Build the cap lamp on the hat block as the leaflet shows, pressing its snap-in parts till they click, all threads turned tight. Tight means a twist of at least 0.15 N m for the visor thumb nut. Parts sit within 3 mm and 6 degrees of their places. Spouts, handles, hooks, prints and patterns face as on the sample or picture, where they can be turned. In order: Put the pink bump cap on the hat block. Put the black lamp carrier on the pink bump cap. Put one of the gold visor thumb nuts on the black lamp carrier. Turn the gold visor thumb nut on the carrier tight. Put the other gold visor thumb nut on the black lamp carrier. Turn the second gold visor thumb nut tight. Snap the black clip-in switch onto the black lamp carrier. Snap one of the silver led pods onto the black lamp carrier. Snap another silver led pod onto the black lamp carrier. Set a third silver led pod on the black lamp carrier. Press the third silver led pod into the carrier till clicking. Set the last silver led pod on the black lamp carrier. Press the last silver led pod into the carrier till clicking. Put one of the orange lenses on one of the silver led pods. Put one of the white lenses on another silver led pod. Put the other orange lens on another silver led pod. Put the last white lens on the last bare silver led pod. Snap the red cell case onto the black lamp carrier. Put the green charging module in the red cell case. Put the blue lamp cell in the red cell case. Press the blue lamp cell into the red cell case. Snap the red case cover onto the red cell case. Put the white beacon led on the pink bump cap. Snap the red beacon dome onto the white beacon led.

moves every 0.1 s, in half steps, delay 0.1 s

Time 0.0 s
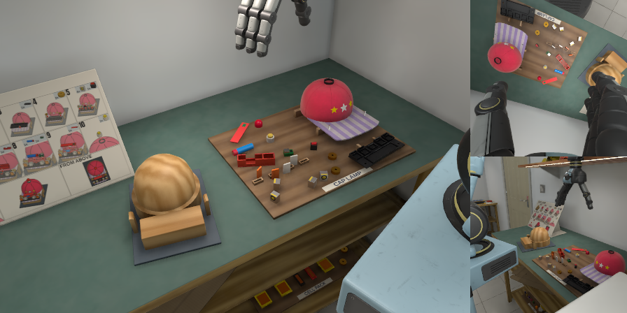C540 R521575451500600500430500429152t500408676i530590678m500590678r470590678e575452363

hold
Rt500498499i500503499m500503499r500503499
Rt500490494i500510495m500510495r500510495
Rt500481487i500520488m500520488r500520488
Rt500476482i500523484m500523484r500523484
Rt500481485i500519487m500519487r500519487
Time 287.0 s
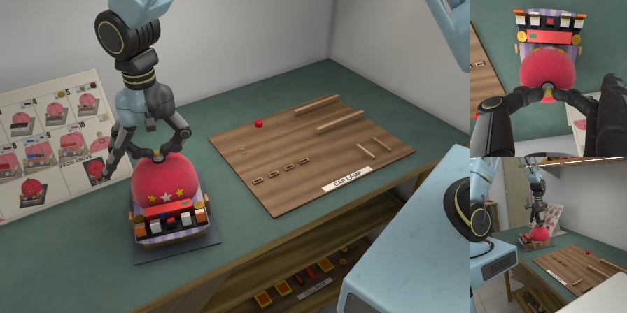C540 R451625407498600499403498476014t500479658i530608670m500517660r470596676e523472367

R500530500t500518490i500501499
R499534501m500472483
R499534501
R499536501
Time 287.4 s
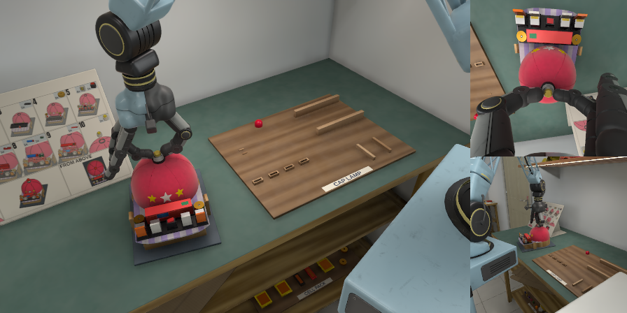C540 R451625407498600500403498476015t500479656i530604673m500518659r470595676e522472367

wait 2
R499524501
R499516501
R500508500
R500500500
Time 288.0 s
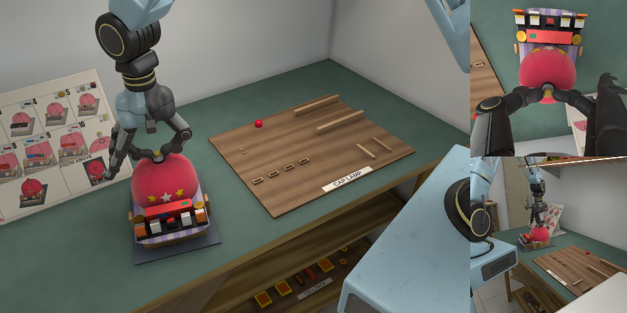C540 R451625407498600500403498475015t500479656i530603673m500517658r470595676e522472367

hold
R499502501
hold
hold
R500502503t500510495i500502499m500485492
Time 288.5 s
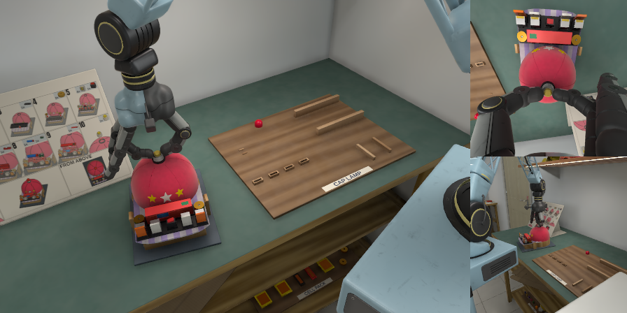C540 R451625407499600499403498476014t500479658i530603673m500517660r470595676e523472367

R500500503t500500499i500501500m500499500
R500496500t500499500m500501500
R500490500
R501478501t500498500i500499501m500502500
R504466504t500497500i500506497m500504500r500508496
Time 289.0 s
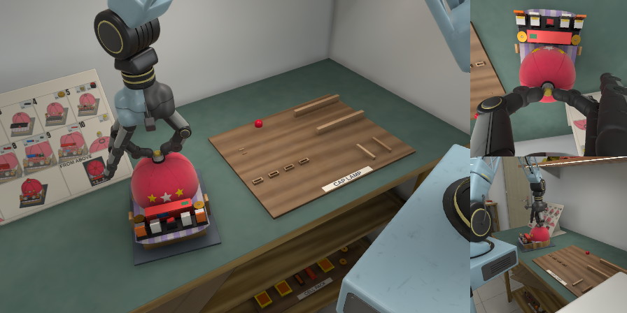C540 R451624407498600499403498476015t500479658i530604673m500517660r470595676e523472367

R519466521t500496500i500513491m500506500r500519490
R536474543i500514490r500520488
R556494568i500508494r500517488
R569512583i500505496m500501500r500512491e519500537
